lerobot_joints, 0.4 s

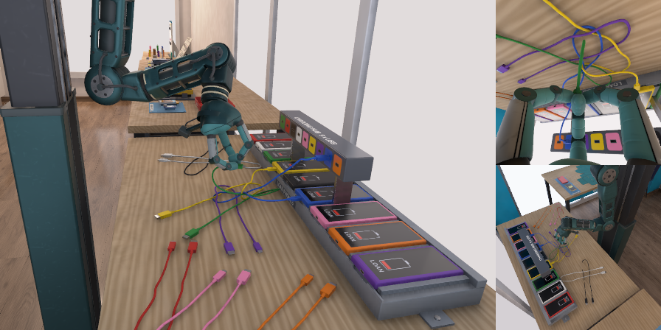R joints 20 -16 128 -37 -110 -56, 294 -155 99, 39 -22 -89, 81 54 22, 11, tips 0 -16 138, 12 7 136, 10 -6 123. Torso joints 782. Base. Camera 61 -925 412, 29 89 -36, 95 -30 4
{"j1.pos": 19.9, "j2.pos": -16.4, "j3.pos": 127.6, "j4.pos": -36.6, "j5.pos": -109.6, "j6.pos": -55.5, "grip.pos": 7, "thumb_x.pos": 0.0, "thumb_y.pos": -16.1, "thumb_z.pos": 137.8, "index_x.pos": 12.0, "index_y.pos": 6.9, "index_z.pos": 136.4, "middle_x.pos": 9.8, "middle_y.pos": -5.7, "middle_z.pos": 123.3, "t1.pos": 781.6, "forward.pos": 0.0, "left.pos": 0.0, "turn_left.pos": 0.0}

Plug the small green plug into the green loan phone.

{"j1.pos": -5.1, "j2.pos": -19.5, "j3.pos": 126.3, "j4.pos": -35.8, "j5.pos": -110.3, "j6.pos": -46.4, "grip.pos": 0, "thumb_x.pos": 0.0, "thumb_y.pos": 1.3, "thumb_z.pos": 123.9, "index_x.pos": -8.2, "index_y.pos": -4.6, "index_z.pos": 117.8, "middle_x.pos": 9.6, "middle_y.pos": -6.0, "middle_z.pos": 123.4, "t1.pos": 781.6, "forward.pos": 0.0, "left.pos": 0.0, "turn_left.pos": 0.0}
